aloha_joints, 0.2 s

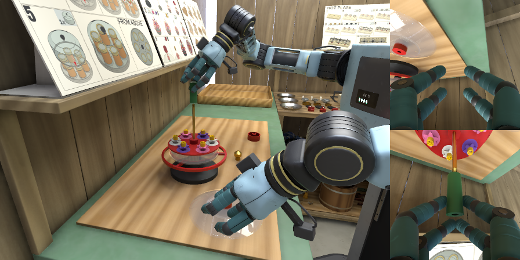R joints 94 52 -71 107 -115 86 143, 585 -211 304, 67 0 -75, 1 100 1, 15, tips 18 -16 130, 19 15 131, -19 7 127, -19 -6 128. L joints 81 52 -82 92 -86 49 75, 609 151 146, 43 -52 -74, 77 64 0, 24, tips 18 20 131, 19 -20 131, -19 -20 131, -19 21 131. Torso joints 647. Base. Camera 731 470 427, -22 -91 -36, -97 23 -1
[1.413, 0.914, -1.437, 1.606, -1.494, 0.857, 1.314, 0.22, 0.018, 0.020, 0.131, 0.019, -0.020, 0.131, -0.019, -0.020, 0.131, -0.019, 0.021, 0.131, 1.639, 0.903, -1.231, 1.873, -2.010, 1.501, 2.501, 0.14, 0.018, -0.016, 0.130, 0.019, 0.015, 0.131, -0.019, 0.007, 0.127, -0.019, -0.006, 0.128, 0.647, 0.000, 0.000, 0.000]

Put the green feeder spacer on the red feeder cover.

[1.413, 0.914, -1.437, 1.606, -1.495, 0.857, 1.314, 0.22, 0.018, 0.020, 0.131, 0.019, -0.020, 0.131, -0.019, -0.020, 0.131, -0.019, 0.021, 0.131, 1.618, 0.916, -1.238, 1.893, -2.025, 1.486, 2.514, 0.00, 0.018, -0.008, 0.128, 0.019, 0.003, 0.126, -0.019, 0.004, 0.126, -0.019, -0.002, 0.126, 0.647, 0.000, 0.000, 0.000]
